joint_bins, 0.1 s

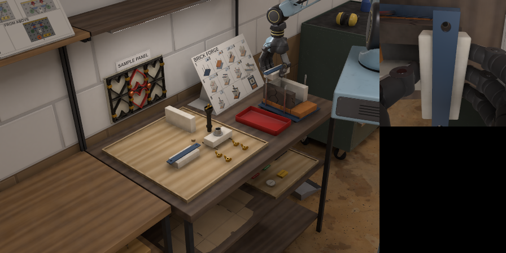R joints 81 80 52 77 -68 57 10, 546 -622 182, 1 0 -100, 91 -42 1, 50, tips 0 -38 176, 30 36 178, 0 36 178, -30 36 178. Torso joints 856. Base. Camera 59 1307 1052, 38 -77 -51, -91 -42 -5

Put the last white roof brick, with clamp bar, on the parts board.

129 122 130 135 130 129 132 59 128 128 128 128 128 128 128 128 128 128 128 128 128 128 128 128
